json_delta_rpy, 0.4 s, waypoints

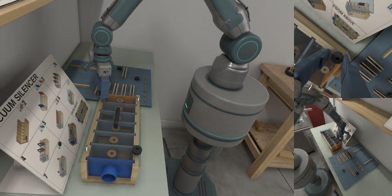R 568 143 131, 1 0 -100, 51 -86 0, 38. Base. Camera 353 820 621, 2 -81 -58, -98 -12 14

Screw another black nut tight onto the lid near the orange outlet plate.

{"arm": {"position": {"x": 4.6, "y": 0.7, "z": -0.4}, "rotation": {"roll": 0.0, "pitch": 0.0, "yaw": 9.0}}, "base": {"forward": 0.1, "left": 0.1, "turn_left": 0.0}}
